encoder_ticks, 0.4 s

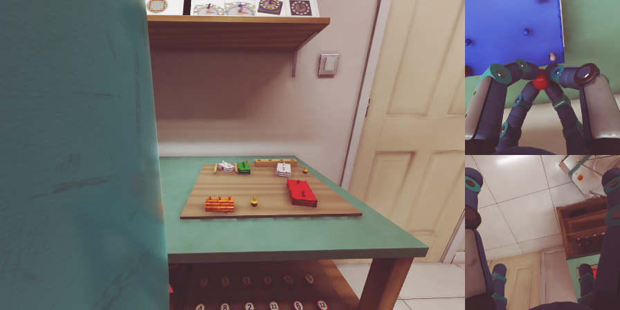R joints 20 146 6 99 -30 102 106, 273 -390 1247, 0 0 -100, 0 100 0, 126, tips 0 -73 123, 72 0 123, 0 72 123, -72 0 123. L joints 65 130 -121 52 144 -75 -76, -12 833 976, 1 -2 -100, -100 -8 -1, 12, tips 0 13 123, 14 0 122, 0 -13 122, -12 0 123. Torso joints 397. Base. Head 60 16. Camera 124 81 1036, 49 83 -27, 86 -51 0
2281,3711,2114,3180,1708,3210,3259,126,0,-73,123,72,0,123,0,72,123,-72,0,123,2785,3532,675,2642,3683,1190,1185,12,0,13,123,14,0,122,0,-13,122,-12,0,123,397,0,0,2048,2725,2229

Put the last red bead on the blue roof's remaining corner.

2282,3711,2114,3181,1708,3210,3259,126,0,-73,123,72,0,123,0,72,123,-72,0,123,2864,3502,599,2562,3686,1163,1156,0,0,2,117,-2,0,113,2,2,114,4,0,113,397,0,0,2048,2724,2230
